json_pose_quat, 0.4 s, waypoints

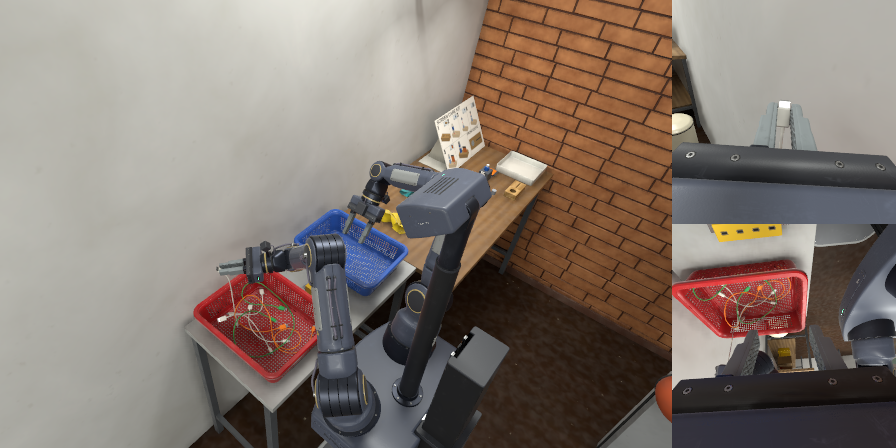R 377 -235 1152, 0 56 -83, -100 0 0, 56. L 602 128 1103, 65 75 -11, 76 -65 7, 14. Base. Camera -246 674 2157, 46 -60 -66, -76 -65 6
{"right": {"position": [0.377, -0.235, 1.152], "rotation": [0.207, -0.677, 0.675, 0.208], "gripper": 0.056}, "left": {"position": [0.602, 0.128, 1.103], "rotation": [0.258, -0.666, -0.333, -0.616], "gripper": 0.014}, "base": [0.000, 0.000, 0.000]}

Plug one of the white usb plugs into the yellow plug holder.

{"right": {"position": [0.377, -0.235, 1.151], "rotation": [0.207, -0.676, 0.676, 0.206]}, "left": {"position": [0.534, 0.041, 1.089], "rotation": [0.035, -0.774, -0.492, -0.397], "gripper": 0.000}}
